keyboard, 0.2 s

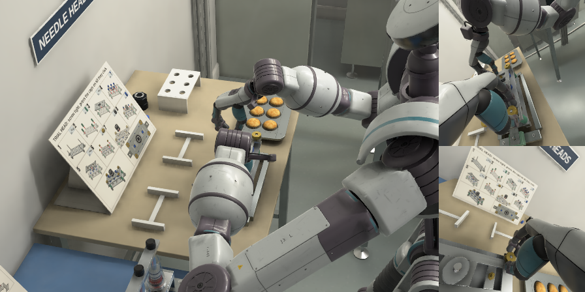R 2 1212 1540, -1 100 1, -87 -1 49, 20, tips 21 38 153, 34 79 154, 9 78 154. L 33 1216 1308, -2 100 -1, -5 -1 -100, 20, tips 24 -38 152, 33 -79 154, 8 -78 153. Base. Camera 1349, -2 64 77, 100 3 0

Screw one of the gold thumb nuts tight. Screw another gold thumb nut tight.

R> x15 L> r1 e17 x15 thumb -1 -1 0 index 0 1 0 middle 0 1 0
